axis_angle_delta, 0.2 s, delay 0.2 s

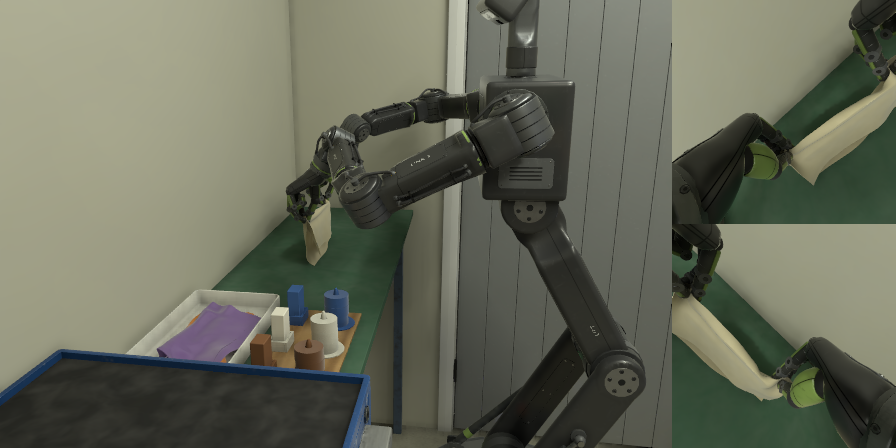R 515 -263 117, -5 -1 -100, 99 14 -5, 0, tips 12 43 122, 24 48 125, 6 57 123, -10 43 56, -22 42 51. L 521 -66 118, -4 0 -100, -99 16 4, 0, tips 18 -47 122, 26 -57 127, 5 -50 121, -10 -43 56, -22 -41 51. Base. Camera 177 1385 532, 17 -94 -28, -98 -17 -2

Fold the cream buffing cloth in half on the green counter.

right position: 0.0 0.0 -2.3; rotation: -0.18 0.98 -0.01 3.0; thumb: 0.8 2.9 -1.5; index: -0.7 -1.8 -0.9; middle: -0.1 -1.3 -0.6; ring: -0.1 -0.1 0.0; little: 0.0 0.0 0.0
left position: 0.4 -0.1 -2.2; rotation: 0.13 0.99 0.04 2.7; thumb: 0.2 -3.0 -1.8; index: -0.8 2.7 -1.2; middle: 0.0 0.6 -0.3; ring: 0.0 0.0 0.0; little: 0.0 0.0 0.0
base: 0.0 0.0 0.0
